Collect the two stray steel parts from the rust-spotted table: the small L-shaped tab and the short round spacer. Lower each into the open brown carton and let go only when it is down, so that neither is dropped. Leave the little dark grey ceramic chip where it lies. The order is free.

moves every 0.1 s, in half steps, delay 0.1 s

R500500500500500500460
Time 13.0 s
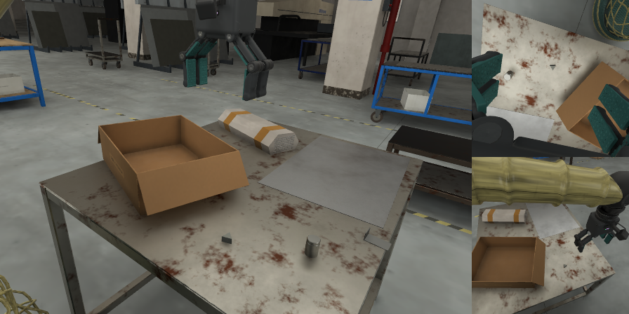C526 R497532371499600500421499561112e403454443

R508508502500500500460
R522522505500500500460
R537540510500500500470
R551554513
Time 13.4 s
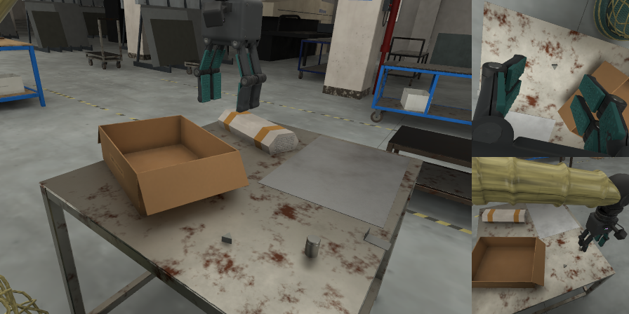C526 R500535371499600500421499561065e405455443

R563564516
R569570518
R571576518e564534496
R571576518
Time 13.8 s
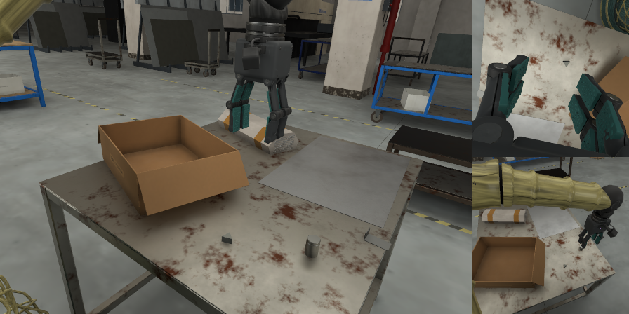C526 R514550375499600500421499561064e418462444

R571574518
R571576518
R569578518
R567580516
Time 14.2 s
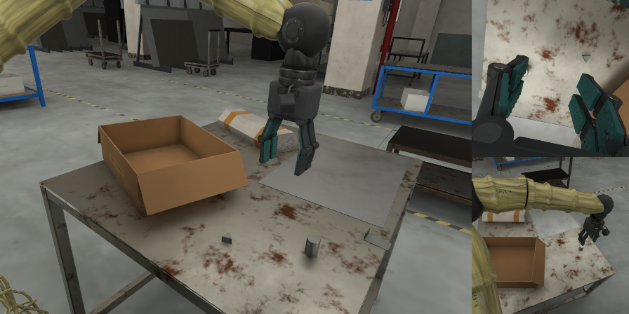C526 R530567379498600500421499561064e433472443

R565584518500500496500e557550491
R561586518e555552491
R553588515e553556491
R547592513e551558491
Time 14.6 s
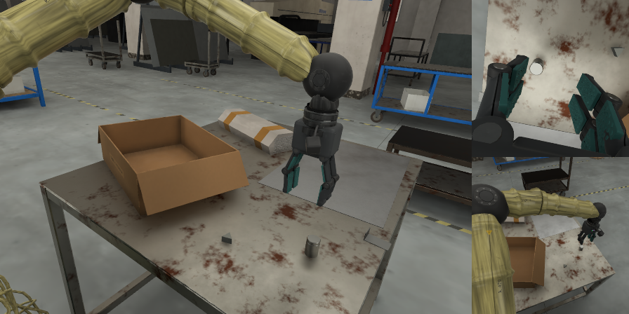C526 R544586383499600500421499561064e446484441

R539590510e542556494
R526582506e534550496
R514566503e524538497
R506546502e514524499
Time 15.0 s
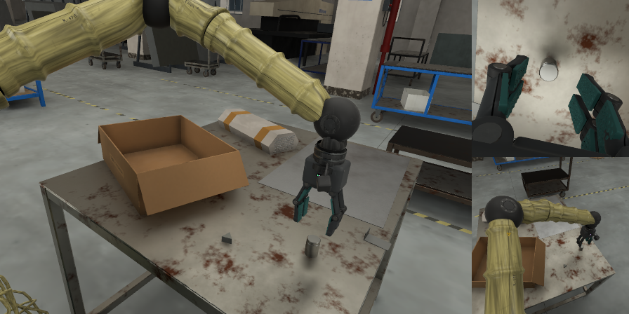C526 R552605384499600500421499561064e456497440

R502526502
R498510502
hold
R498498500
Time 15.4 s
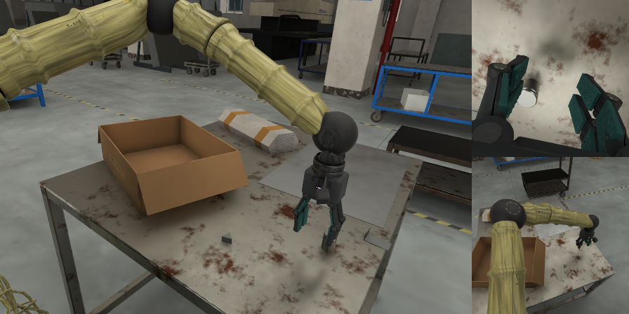C526 R552611385500600500421500561064e458501440

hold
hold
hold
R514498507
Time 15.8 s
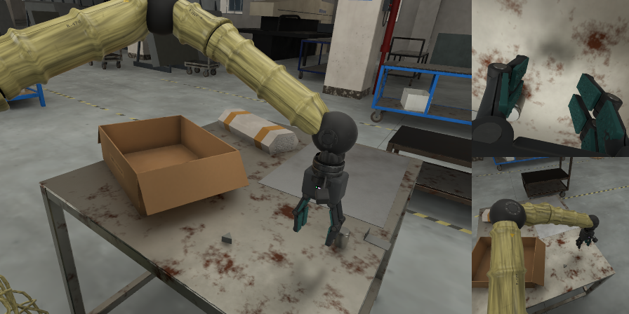C526 R552611385500600500421500561064e458501440

R529498514
R539500516
R543502519
R541508518
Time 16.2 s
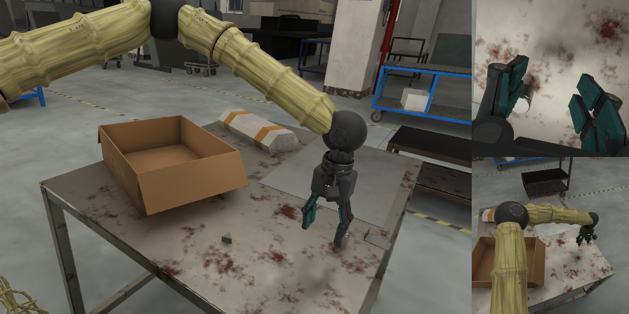C526 R559611387500600500421500561064e461503439

R535518516
R521532511
R510542505
R500540502
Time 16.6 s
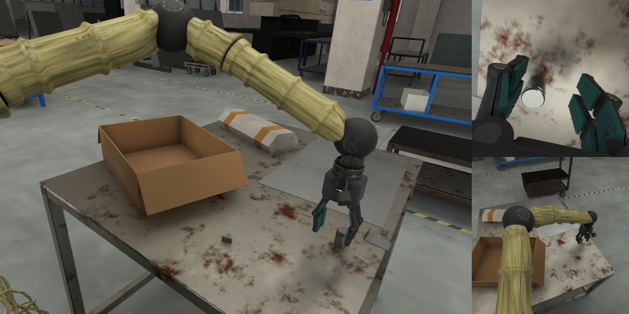C526 R566616390500600500421500561064e465510437

R498530500e508510494
R498514500500500500500
hold
hold
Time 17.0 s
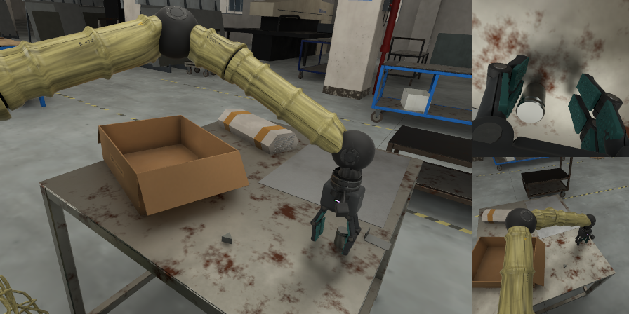C526 R566622390500600500421500561064e467513436

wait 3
R498498500
hold
hold
R514498507
R529498514
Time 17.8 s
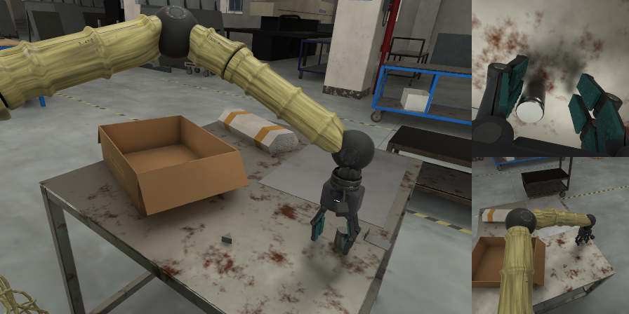C526 R566622390500600500421500561064e467513436

R533500516
R529502514
R516498509
hold
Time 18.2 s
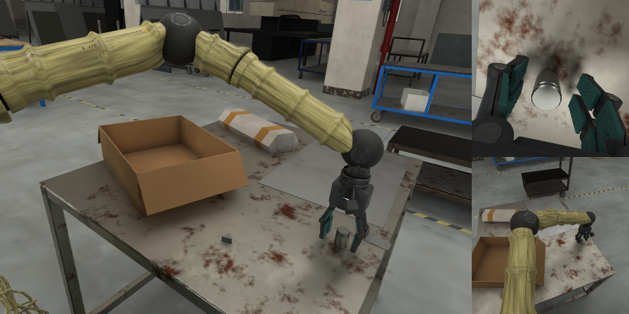C526 R573622393499600500421500561064e469517434

hold
hold
R500500500500500498460
R500500500500500498460
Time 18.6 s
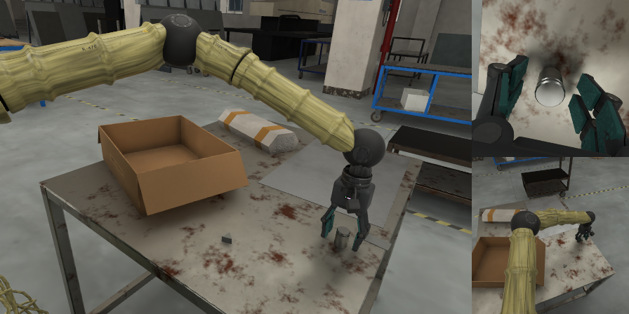C526 R573622394500600500421500561064e470517434

R498498500500500500460
R498498500500500500460
hold
hold
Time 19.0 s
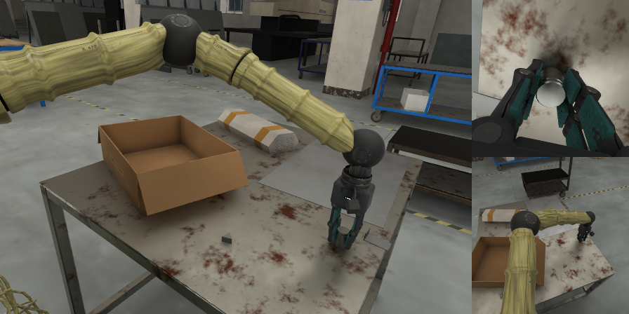C526 R573622394500600500421500561029e469517434

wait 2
Re505484488
Re510462473
Re512452463
Re512452459
